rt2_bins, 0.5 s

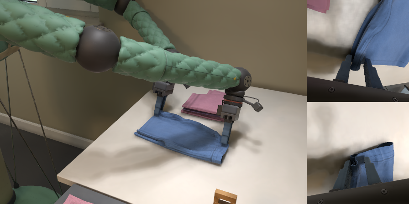R 921 102 29, -8 -45 -89, -15 -88 45, 28. L 651 239 27, -15 -32 -93, -12 -93 34, 27. Base. Camera 903 -763 622, -23 85 -47, 96 26 0

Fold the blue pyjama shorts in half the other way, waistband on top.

0 130 143 132 148 124 128 191 131 144 132 143 126 126 192 128 128 128
